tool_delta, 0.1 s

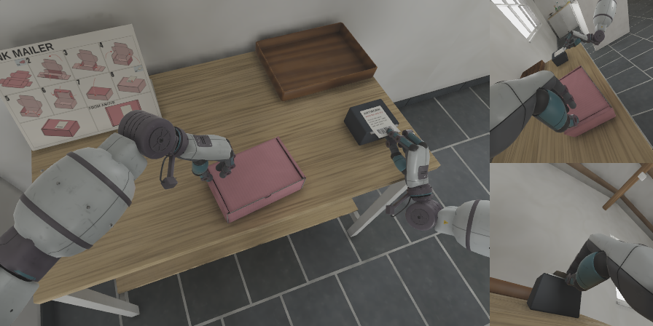R 456 775 546, -31 17 93, 12 -97 22, 0, tips 22 48 153, 25 65 155, 9 54 83. L -69 715 379, 0 100 0, -89 0 -45, 16, tips 22 -40 153, 30 -76 154, 6 -76 155. Base. Camera 1658, 1 87 50, 100 -1 0

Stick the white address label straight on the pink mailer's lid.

R504518491500500500501t500506498i501493498m500500497 L500500500500500500499t500499499i500500500m500500500 B500500500
